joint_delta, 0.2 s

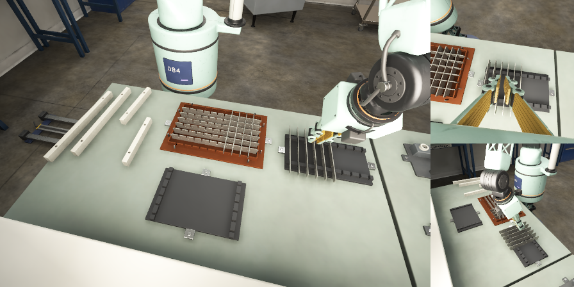R joints -44 46 103 21 52 28, 447 538 93, -42 -2 -91, -1 100 -2, 13. Torso joints 198. Camera 909 311 581, -60 -10 -79, -20 98 3

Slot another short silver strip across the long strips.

R483520454517514517500
